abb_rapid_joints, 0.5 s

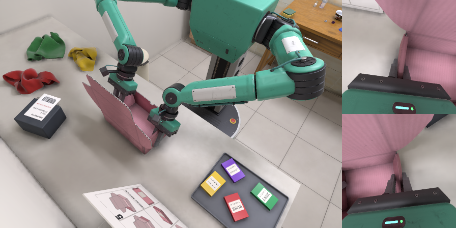R joints 103 30 -109 99 -109 67 -102, 681 -115 56, 47 -1 -88, -4 -100 -1, 19. L joints 108 25 -121 96 -105 56 -104, 695 105 20, 47 -1 -88, -5 -100 -1, 9. Torso joints 529. Base. Camera 1008 376 737, -51 -34 -79, -63 78 6
T_ROB_R: MoveAbsJ [103.4,30.0,-109.2,99.3,-108.6,67.3,-102.3], vmax, fine, tool0;
T_ROB_R: g_MoveTo 19.0;
T_ROB_L: MoveAbsJ [107.7,24.8,-121.2,95.8,-105.5,55.6,-104.4], vmax, fine, tool0;
T_ROB_L: g_MoveTo 8.8;
Set_torso [529.1];
Set_base [0.0,0.0,0.0];

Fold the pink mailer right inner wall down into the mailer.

T_ROB_R: MoveAbsJ [102.0,29.8,-110.9,100.5,-113.7,66.3,-99.2], vmax, fine, tool0;
T_ROB_R: g_MoveTo 13.9;
T_ROB_L: MoveAbsJ [107.3,24.3,-122.2,96.3,-108.8,55.4,-101.5], vmax, fine, tool0;
T_ROB_L: g_MoveTo 4.2;
Set_torso [527.7];
